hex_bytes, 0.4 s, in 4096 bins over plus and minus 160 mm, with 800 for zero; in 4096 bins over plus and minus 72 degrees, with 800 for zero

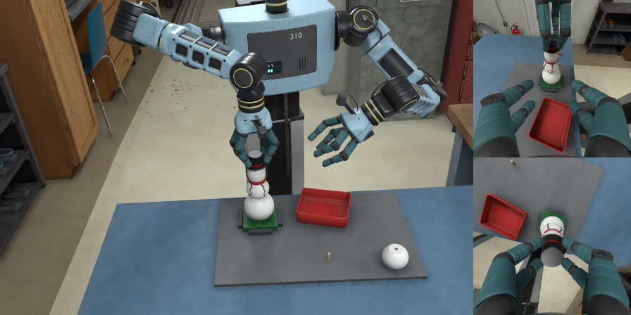R -10 650 985, 0 100 0, -97 0 -25, 28, tips 18 -22 131, 19 22 131, -19 22 131, -19 -23 131. L 148 650 997, -82 57 -5, -6 0 100, 55, tips 19 36 131, 19 -35 131, -19 -35 131, -19 35 131. Camera 863, -5 55 83, 100 8 0

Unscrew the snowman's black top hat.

7FF80A7FE800804D31BE980080080080080080080080080080080080080080080080080080081E800800800800800800800800800800800800
